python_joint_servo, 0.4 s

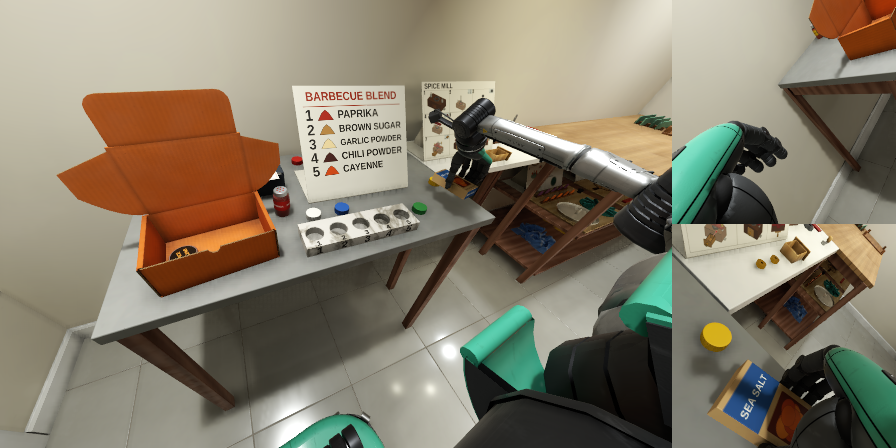R joints 110 85 -102 83 -126 85 -96, 457 -654 94, 0 0 -100, 10 -99 0, 49, tips 16 14 124, 21 78 125, 4 78 125, -12 78 121, -28 75 109. L joints 0 83 29 63 122 -85 -67, 436 596 172, 19 -16 -97, -74 62 -25, 77, tips 15 -1 124, 21 -93 125, 4 -93 125, -12 -94 122, -28 -95 107. Torso joints 229. Base. Head -29 35. Camera 138 -43 425, 62 -40 -68, -48 -87 7
right.servo_j([1.921, 1.486, -1.788, 1.451, -2.196, 1.478, -1.679])
right.gripper.move(0.049)
right.move_thumb(0.016, 0.014, 0.124)
right.move_index(0.021, 0.078, 0.125)
right.move_middle(0.004, 0.078, 0.125)
right.move_ring(-0.012, 0.078, 0.121)
right.move_little(-0.028, 0.075, 0.109)
left.servo_j([0.005, 1.440, 0.505, 1.097, 2.126, -1.491, -1.166])
left.gripper.move(0.077)
left.move_thumb(0.015, -0.001, 0.124)
left.move_index(0.021, -0.093, 0.125)
left.move_middle(0.004, -0.093, 0.125)
left.move_ring(-0.012, -0.094, 0.122)
left.move_little(-0.028, -0.095, 0.107)
torso.move(0.229)
base.move(0.000, 0.000, 0.000)
head.move(-0.512, 0.619)

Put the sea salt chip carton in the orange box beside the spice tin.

right.servo_j([1.950, 1.523, -1.707, 1.703, -2.181, 1.546, -1.777])
right.gripper.move(0.034)
right.move_thumb(0.016, 0.032, 0.122)
right.move_index(0.021, 0.068, 0.124)
right.move_middle(0.004, 0.072, 0.124)
right.move_ring(-0.013, 0.075, 0.121)
right.move_little(-0.028, 0.074, 0.109)
left.servo_j([0.005, 1.443, 0.501, 1.095, 2.129, -1.490, -1.168])
